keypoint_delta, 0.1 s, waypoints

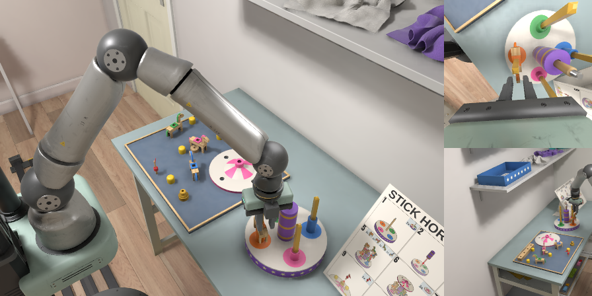R 83 780 586, 0 100 0, 98 0 20, 21. Camera 1708, -2 67 75, 100 3 0

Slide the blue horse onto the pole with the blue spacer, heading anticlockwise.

R482441526497500500507499502
